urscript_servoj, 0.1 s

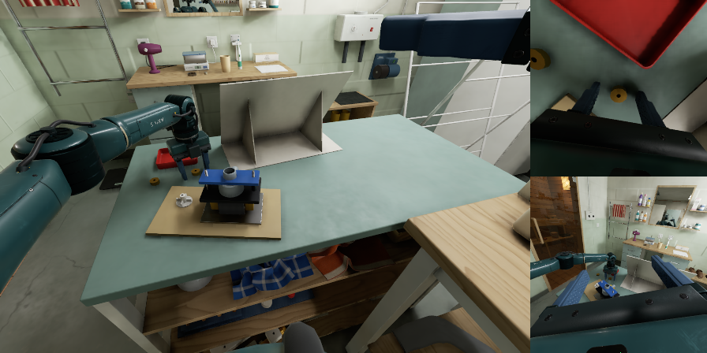R joints 69 31 -7 138 -107 84 13, 361 -93 438, 63 78 -7, 75 -58 32, 110. L joints 86 25 -94 36 -88 84 55, 636 307 12, 0 0 -100, 70 -72 0, 64. Torso joints 357. Base. Camera 114 12 437, 77 11 -62, 14 -99 0
servoj([1.1963, 0.5370, -0.1299, 2.4079, -1.8754, 1.4694, 0.2281]) # right
rq_move(0) # right
servoj([1.5015, 0.4389, -1.6333, 0.6244, -1.5322, 1.4630, 0.9560]) # left
rq_move(106) # left
set_torso([0.357])
set_base([0.000, 0.000, 0.0000])

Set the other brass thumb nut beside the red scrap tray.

servoj([1.5118, 0.4446, -1.6323, 0.6356, -1.5316, 1.4721, 0.9614]) # left
set_base([0.000, 0.000, 0.0001])
